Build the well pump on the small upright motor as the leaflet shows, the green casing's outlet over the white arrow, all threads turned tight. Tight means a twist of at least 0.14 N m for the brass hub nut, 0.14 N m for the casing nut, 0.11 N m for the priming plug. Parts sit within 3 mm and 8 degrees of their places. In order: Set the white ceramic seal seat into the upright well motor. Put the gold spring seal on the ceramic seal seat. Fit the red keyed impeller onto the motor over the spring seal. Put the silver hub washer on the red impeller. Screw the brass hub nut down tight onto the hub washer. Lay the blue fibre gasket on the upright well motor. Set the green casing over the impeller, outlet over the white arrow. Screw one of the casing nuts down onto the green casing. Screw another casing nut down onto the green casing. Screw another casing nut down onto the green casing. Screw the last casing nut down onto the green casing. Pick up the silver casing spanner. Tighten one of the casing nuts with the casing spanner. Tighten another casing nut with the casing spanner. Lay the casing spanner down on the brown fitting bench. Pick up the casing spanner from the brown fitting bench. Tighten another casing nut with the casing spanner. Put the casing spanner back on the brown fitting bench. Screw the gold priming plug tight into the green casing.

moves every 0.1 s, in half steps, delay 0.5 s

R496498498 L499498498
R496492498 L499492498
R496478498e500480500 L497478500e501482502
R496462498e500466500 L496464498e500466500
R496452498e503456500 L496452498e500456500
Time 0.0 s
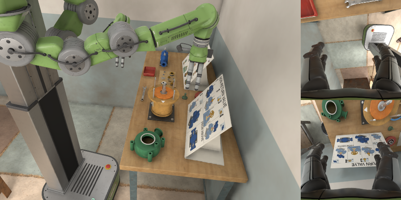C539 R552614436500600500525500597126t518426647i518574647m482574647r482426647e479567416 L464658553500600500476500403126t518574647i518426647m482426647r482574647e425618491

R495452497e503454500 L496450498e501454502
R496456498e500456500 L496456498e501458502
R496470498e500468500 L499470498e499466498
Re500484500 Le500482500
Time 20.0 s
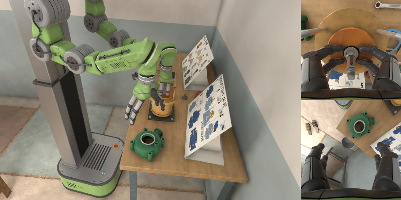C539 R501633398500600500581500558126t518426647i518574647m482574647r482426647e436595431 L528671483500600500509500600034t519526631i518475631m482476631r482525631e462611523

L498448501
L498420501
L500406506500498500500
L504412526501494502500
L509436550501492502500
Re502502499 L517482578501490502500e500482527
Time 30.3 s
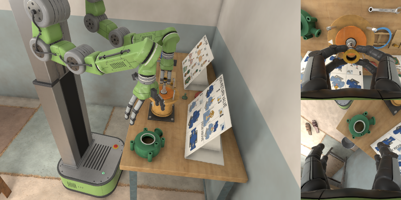C539 R501633398500600500581500558126t518426647i518574647m482574647r482426647e436595431 L528652483500600500510500600015t519517630i518485630m482486630r482515631e464607522

L497518503
L497518503
L497522503
L498524501
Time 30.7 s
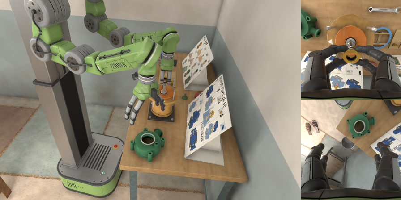C539 R501633398500600500581500558126t518426647i518574647m482574647r482426647e436595431 L528653484500600500510500600015t519517630i518485630m482486630r482515631e463607522

L498530501
L498532501
L498534501
L498532501
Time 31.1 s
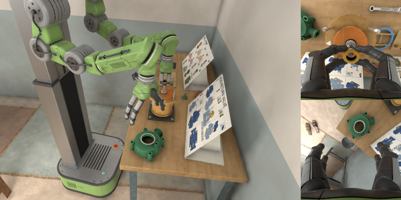C539 R501633398500600500581500558126t518426647i518574647m482574647r482426647e436595431 L528657484500600500510500599015t519517630i518485630m482486630r482515631e463610523

L498528501
L497524503t500497499
L497512503
hold
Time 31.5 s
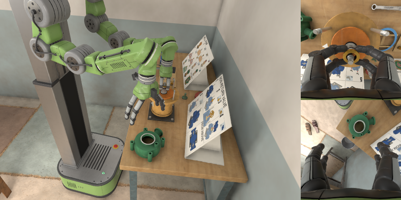C539 R501633398500600500581500558126t518426647i518574647m482574647r482426647e436595431 L528665484500600500510500600015t519517630i518485630m482486630r482515631e462613523

hold
Lt500499499i500504498m500504498r500495497
Lt500501500i500501500m500501500r500499500
Li500499500m500499500r500501500
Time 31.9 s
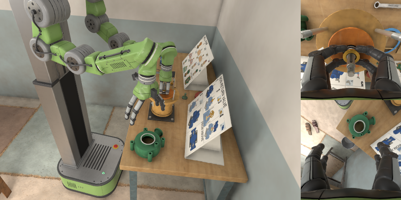C539 R501633398500600500581500558126t518426647i518574647m482574647r482426647e436595431 L528670483500600500510500600015t519517630i518485630m482486630r482515630e462615523

Lt500502500i500498500m500498500r500502500
Lt500502500i500497500m500497500r500503500
Lt500503500i500497500m500497500r500503500
Lt500506500i500491500m500490500r500508500
Li500493500
Lm500494500r500505500
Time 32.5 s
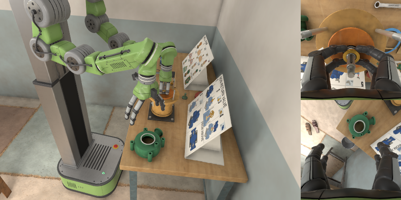C539 R501633398500600500581500558126t518426647i518574647m482574647r482426647e436595431 L528670484500600500510500600017t519518630i518484631m482485631r482516631e462615523

hold
hold
hold
hold
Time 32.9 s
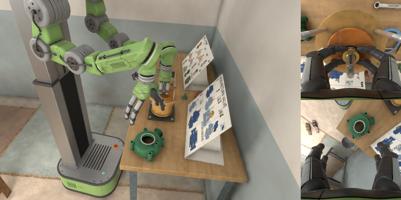C539 R501633398500600500581500558126t518426647i518574647m482574647r482426647e436595431 L528670484500600500510500600028t519523630i518478631m482479631r482522631e462615523

hold
R484498485500504500500 L498478501
R468498464500510500500e491508489 L500452503
R459498441500516500500 L501430507
R453500422500522500500 L505416514501502502500
R441500414500528500500 L515406529501506502500
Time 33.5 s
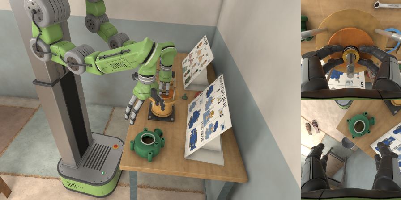C539 R501633398500600500581500558126t518426647i518574647m482574647r482426647e436595431 L528670484500600500510500600033t519525630i518475631m482475631r482525631e462615523

R429498413498532501500 L528408547501510502500
R422498417498534501500 L538424565501514502500
R419498425498534501500 L547442578500514500500
R413498430498536501500 L554460589500516500500
